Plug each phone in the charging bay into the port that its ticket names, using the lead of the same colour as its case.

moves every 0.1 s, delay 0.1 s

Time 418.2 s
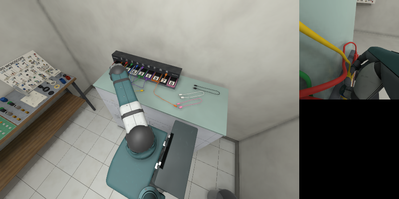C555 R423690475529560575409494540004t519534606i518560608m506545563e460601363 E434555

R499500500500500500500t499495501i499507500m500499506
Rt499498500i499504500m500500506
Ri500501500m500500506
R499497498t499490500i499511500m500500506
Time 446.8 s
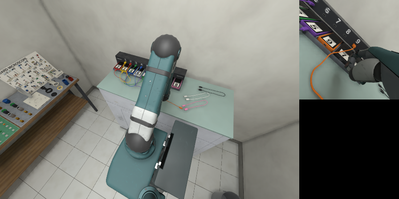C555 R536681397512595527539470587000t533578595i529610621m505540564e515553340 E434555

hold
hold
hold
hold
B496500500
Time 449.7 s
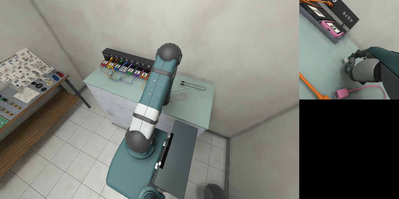C555 R537695397512596527539471587000t533578595i529610621m505540564e520566349 E434555

R493504499499498500500
R486502498499497500500
R483502498499496500500
R482502498499496500500i501495502
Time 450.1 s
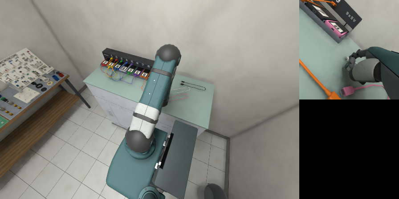C555 R533696396512595528537470588000t533578595i528613620m505540564e518567350 E434555

R481501498499496500500
R482499499499496500500i501494502
R488487499i501493502
R494473499i501494502
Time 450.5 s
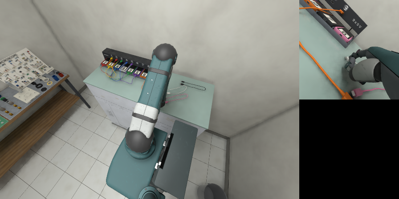C555 R527696396510595528532470590000t533578595i529611621m505540564e514565350 E434555

R498465500i500499501
R499467500i500502500
R499479500i500503499
hold
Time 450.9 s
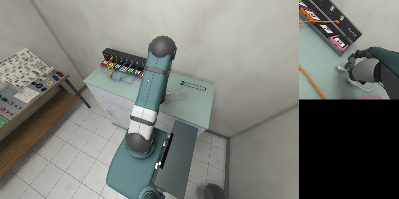C555 R526682396510596528532470590000t533578595i529608622m505540564e511553341 E434555

hold
hold
R500492500500500500500
R500486500
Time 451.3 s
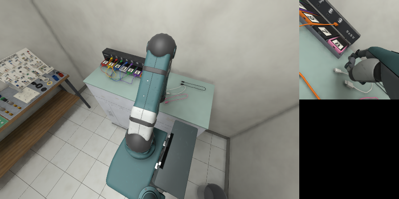C555 R526682396510596527532471590000t533578595i529610621m505540564e510552340 E434555

R500489500
hold
hold
hold
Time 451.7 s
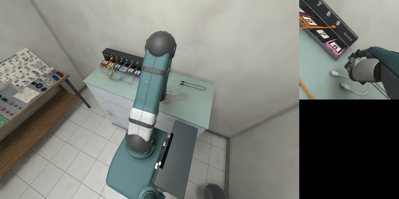C555 R526678396510596528532471590000t533578595i529610621m505540564e509550338 E434555

Ri499500500
Rt500494508i498500501m500501500
Rt497472524i493498501m501501503
Rt491443531i491496502m501501505
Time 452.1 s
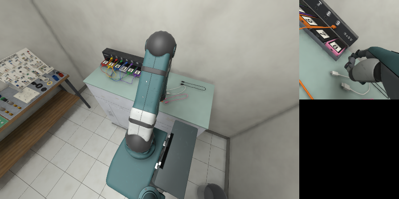C555 R526678396510596528532471590000t533574600i528610622m505540564e509550338 E434555

Rt485423520i491496502m501502508
Rt486440506i493497501
Rt491463496m500502505
Rt496485496
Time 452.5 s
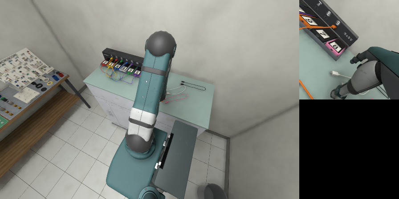C555 R526678396510596528532471590061t518498626i517606624m506542572e509550338 E434555

hold
hold
R501500501497505507500t499513501i499485501
R502501503495510514500t500516499i500482497
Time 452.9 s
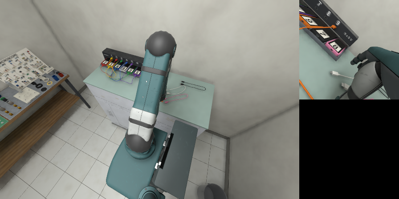C555 R526678396509596527533472590070t515489623i516604624m506543574e509549337 E434555

R503501505492514519500t500514497i500485494
R503501506490518522500t500510491i501486483
R503501506489521523500t501512484i501489486
R503501506489522522500t501511486i501490491
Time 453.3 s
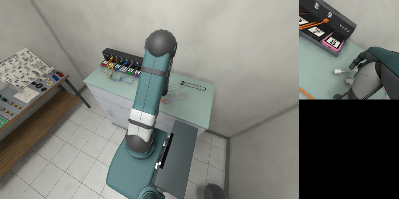C555 R526679397485598516558496581037t516509618i516579612m506543574e509547334 E434555

R503501506488523521500t501511491i501491498
R503501505487524520500t500510497i500495500
R503501505487525518500t501510499i501495500
R503502505487525516500t500502500i500499500
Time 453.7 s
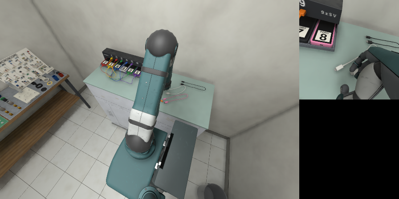C555 R526679400460591509578529555019t517523606i517570608m506543574e510548335 E434555

R503502505486526515500t500503498i501493497m500500498
R503501506485526513500t500501500i500498500m500501500
R502501506484526512500t500502501
R502501506483527510500t500503500i500496500m500501500
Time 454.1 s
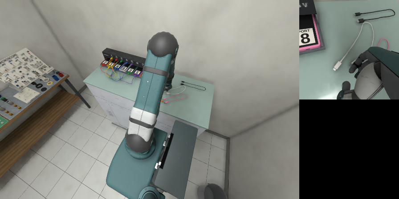C555 R526680402445583509583554514013t517527606i518565607m506543573e512552340 E434555

R501501506482527508500t501510496i502489495m500500497
R501501506482527506500t500502499i500498499m500499500
R501501506481527504500t500497501i499505502m500500502
R501501506480526502500m500500502
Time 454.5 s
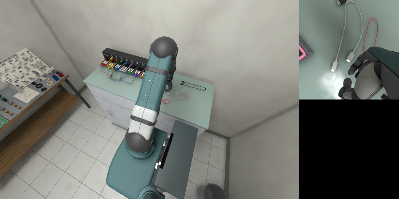C555 R527680405440579512573560467005t517532604i518560605m506543573e514560346 E434555

R501501507480526501500
R501501507479525498500
R501501507478525497500
R501501506477524495500
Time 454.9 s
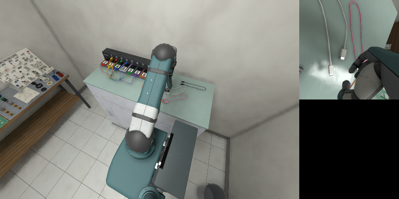C555 R527680408445583509552543426012t517528606i517566608m506544574e515572355 E434555

R501501507477523493500
R501501507477521492500
R501502505481516492500
R502502504486511494500
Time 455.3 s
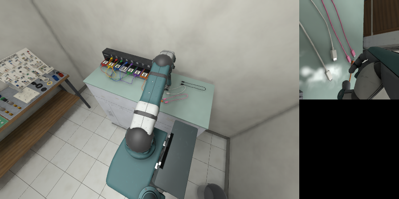C555 R528681410455589497527510404012t517528606i517566608m506544574e516591363 E434555

R502501502493506497500
R501501500498502499500
R500500499
hold
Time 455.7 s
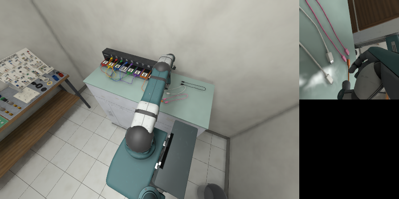C555 R529681411459591492519500402012t517528606i517566608m506544574e516597364 E434555

R500500500501499501500
R500500500505495504500
R500499499510489508500
R501498499516483511500
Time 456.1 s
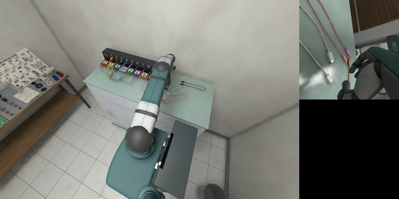C555 R528681411456590494524505403012t517528606i517566608m506544574e516593363 E434555

R501499499519479512500
R501499500520476511500
R500499500520475510500
R500499500519474508500
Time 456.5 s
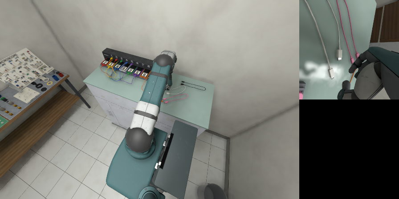C555 R528681411442581501549536421012t517528606i517566608m506544574e516579358 E434555

R500499500518474507500
R501499500518473505500
R501499500518472504500
R500499501517471502500
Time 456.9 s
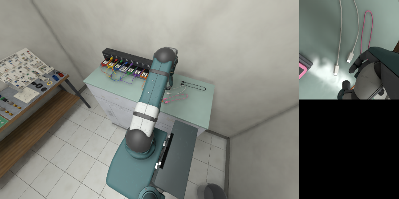C555 R529680410435576497569558458012t517528606i517566608m506544574e516569353 E434555

R499499501516471501500
R500499501515471499500
R500500501515470497500
R500500500514470496500
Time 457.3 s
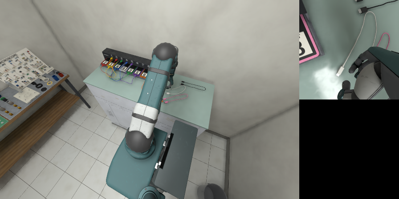C555 R529680411438577487577563505012t517528606i517566608m506544574e515563349 E434555

R500500500513470495500
R500500501513470493500
R500501501513470492500
R500500501512471490500
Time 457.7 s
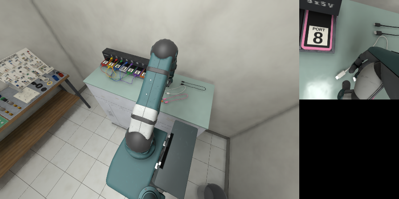C555 R529681411453586478570551550012t517528606i517566608m506544574e513558345 E434555

R499500500511471489500
R499500500510471488500
R499501501510471487500
R499500501510472485500
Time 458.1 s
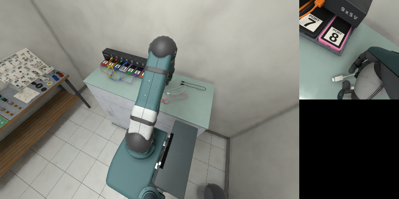C555 R530681411479595477547530583012t517528606i517566608m506544574e511555343 E434555

R499500500509473484500
R499500500509473483500
R498500500509474482500
R498501500508474481500
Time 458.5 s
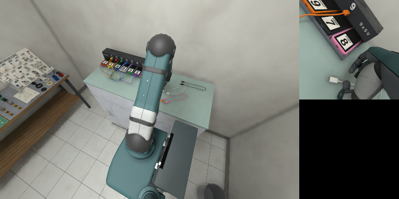C555 R531681412510599488514510598012t517528606i517566608m506544574e509553341 E434555

R498501500507476480500
R499501500506481483500
R499500500505486487500
R499500500503493493500
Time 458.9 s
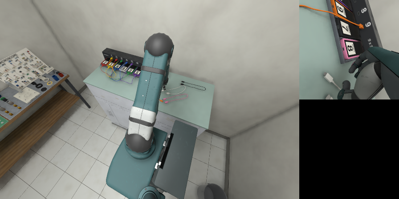C555 R532681412537593505484501599012t517528606i517566608m506544574e508553342 E434555

hold
R500500500500500500500
hold
R500502500
R500515499
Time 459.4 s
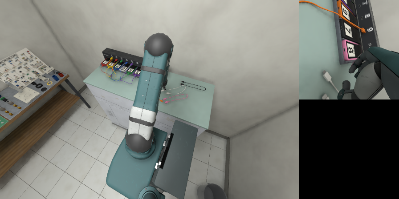C555 R532681412540591508480500598012t517528606i517566608m506544574e508553342 E434555

R499527499
R499528500
R499522500
R499518499
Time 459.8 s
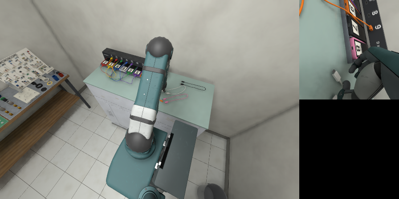C555 R532691412540591508480500598012t517528606i517566608m506544574e510561348 E434555

R500515499t500505500i500495500
R500509500
Ri500495500
Ri500496500
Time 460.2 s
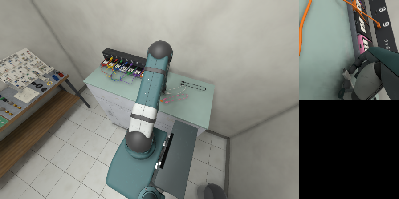C555 R532696412540591509480499598006t517532606i518562607m506543574e511564350 E434555

Ri500496501
Rt500502501i500496501
Rt500503501i500496501
Rt500501499i500498499
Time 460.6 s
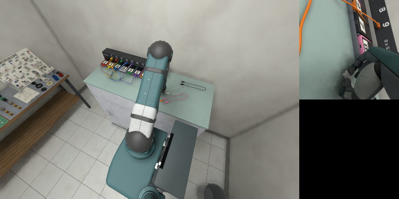C555 R532695412540591509480499598003t517533607i518558608m506543574e511563351 E434555

Rt501507496i501493496m500500498
Rt502513492i502488492m500500497
R500501499t502514492i502487492m500500497
R500498499t502515492i503486492m500500497
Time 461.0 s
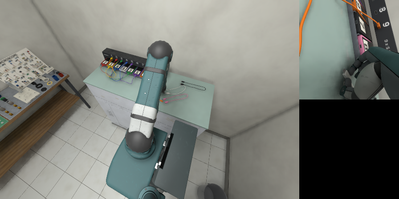C555 R531696412540591509480499598002t517534606i518558607m506544572e511564351 E434555

R500494499m500500497
R500490499m500500497
R499487500t502511495i501489494m500500497
R493492503500498500500t502507497i501493497m500500497
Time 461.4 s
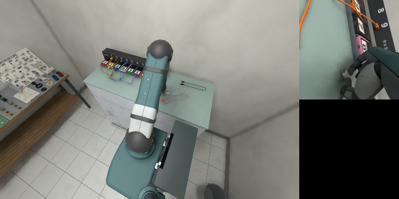C555 R531692412540591508480500598001t517535606i519558608m506544568e510561348 E434555

R488500505499497500500t501506497m500500497
R491508505m500500497
R496511502500499500500m500501498
R499511500
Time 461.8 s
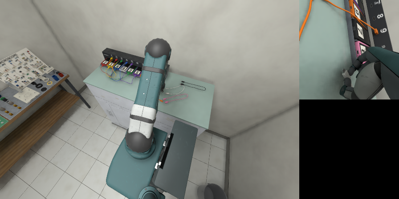C555 R528693414540591509477500597001t518534606i519557608m506544564e509562350 E434555

R499508500t501505497i501495497m500501499
R499504500t500502499i500498499m500499500
Rt500499500i500501500m500499501
Rt500498500i500502500
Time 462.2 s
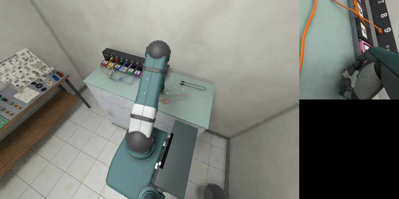C555 R528695414540591510477500597002t518534606i518558607m506544563e509564351 E434555

R500503500500502501500
R501502500499509509500
R502502499497518516500i500502502
R502502499498524520500
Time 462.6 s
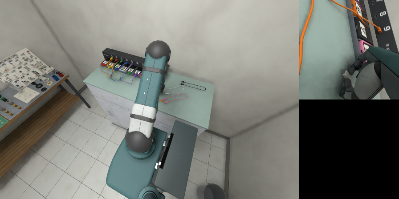C555 R528696414533594505486499599004t517532606i519558607m506544564e509563351 E434555

R502502499500527521500
R503502499502528521500t501500501i499502502
R503502499504529521500
R502502499507529520500i499502502
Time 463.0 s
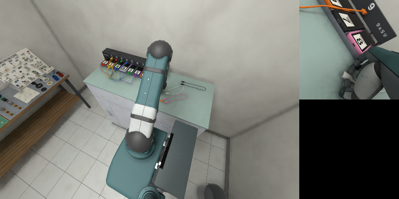C555 R527696413504600500525500597004t518532607i519559607m506544564e511563350 E434555

R502503498509529519500
R502503498510527518500t500499500
R501503497511525517500
R501503498513523516500
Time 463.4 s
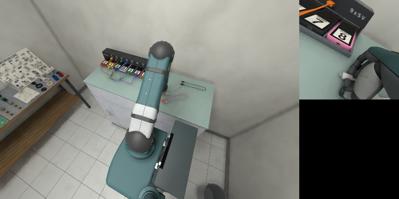C555 R526696414480596517561499579005t518532606i518560608m506544564e513564351 E434555

R501503498515521515500t500499501
R500503498516519514500
R500504498517517513500
R500504498517514512500
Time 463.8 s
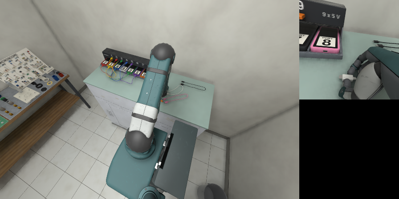C555 R526696414469584545582499558005t518532607i518560609m506544564e514569353 E434555

R499504498516512511500
R499503499511507507500
R500503499504503503500
hold
